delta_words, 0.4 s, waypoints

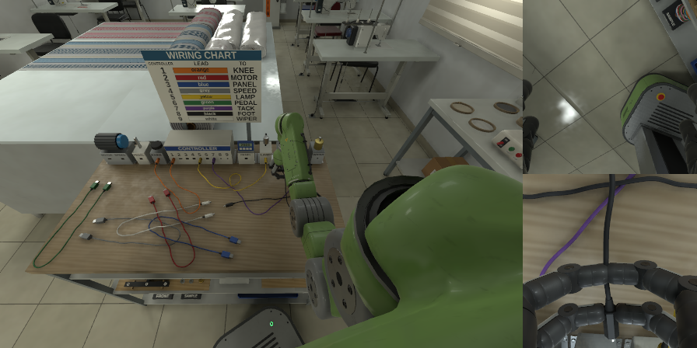R 92 656 548, 0 100 -1, -99 0 -12, 0, tips 18 -6 129, 18 4 129, -18 11 129, -18 -11 129. L -565 683 -96, 0 100 0, 61 0 79, 126, tips 18 74 147, 18 -74 147, -18 -74 147, -18 74 147. Base. Head -30 50. Camera 708, 0 76 65, 100 0 0

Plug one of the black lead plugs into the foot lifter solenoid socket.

R right 10 down 21 away 39 tipaway 1 cw 7 open 1t500515489i500478482m500477484r500524484 L near 1 B500500500
